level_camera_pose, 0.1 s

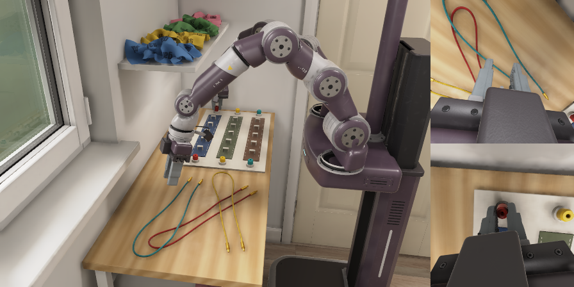R 7 670 1689, -3 91 42, 100 0 8, 19. L -124 583 928, -24 97 -10, -35 1 94, 29. Base. Camera 713, 0 46 89, 100 0 0
R502668672497591542600500508019 L469646482476597490465501594029 B500500500

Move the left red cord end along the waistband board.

R502668673497595532600500508000
